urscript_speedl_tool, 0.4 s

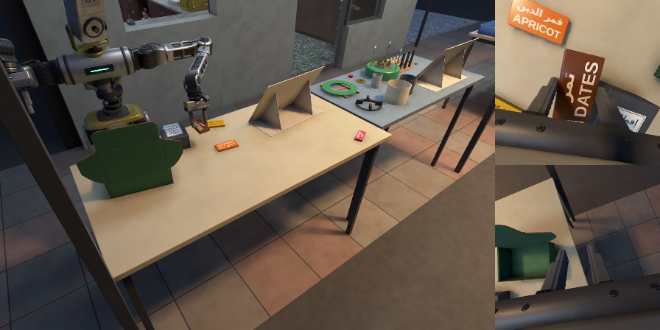R -749 486 900, 24 85 -46, -89 0 -46, 30. L -240 766 1285, 8 97 -22, -83 -6 -55, 56. Base. Camera 881, 0 62 78, 100 1 0

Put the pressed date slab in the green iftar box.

speedl(in_tool([0.000, 0.000, 0.000, 0.00, 0.00, 0.00]), a=5) # right
rq_move(186) # right
speedl(in_tool([0.100, 0.191, -0.014, 0.12, -0.05, -0.15]), a=5) # left
rq_move(128) # left
set_base([0.000, 0.000, 0.000])
